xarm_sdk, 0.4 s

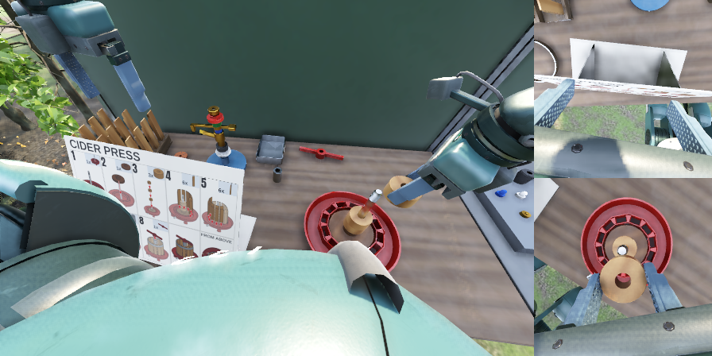R 373 -118 271, 13 23 -96, 88 -47 1, 49. L 302 391 368, 0 0 -100, 0 -100 0, 110. Base. Head 22 50. Camera 101 28 536, 59 24 -77, 37 -93 0
right.set_servo_cartesian([372.8, -118.3, 270.5, 179.5, -15.2, 62.3])
right.set_gripper_position(382)
left.set_servo_cartesian([302.1, 390.9, 368.4, -180.0, 0.0, 0.1])
left.set_gripper_position(850)
base.move(0.0, 0.0, 0.0)
head.move(21.7, 50.4)

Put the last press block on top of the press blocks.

right.set_servo_cartesian([382.4, -104.9, 265.3, 179.6, -15.3, 62.3])
right.set_gripper_position(305)
left.set_servo_cartesian([302.1, 390.8, 368.4, -180.0, 0.0, 0.1])
base.move(-0.2, -0.1, 0.0)
head.move(21.7, 50.3)
